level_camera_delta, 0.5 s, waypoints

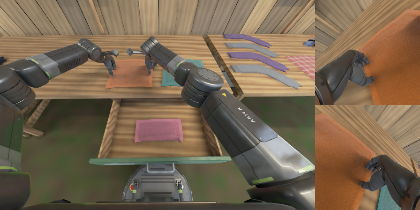R -51 443 581, -1 100 0, -4 0 100, 46, tips 15 16 125, 21 77 125, 4 77 125, -12 78 122, -27 80 110. L -289 444 569, 0 100 0, 5 0 -100, 46, tips 15 -16 124, 21 -77 125, 4 -77 125, -12 -78 122, -28 -80 109. Base. Head 0 47. Camera 1262, 0 83 56, 100 0 0

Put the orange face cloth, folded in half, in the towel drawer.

R499504499500500500501t500499500i500501500m500501500r500499500 L501504499500500500501t500500500m500500500r499501500l500501500 B500500500 E501500
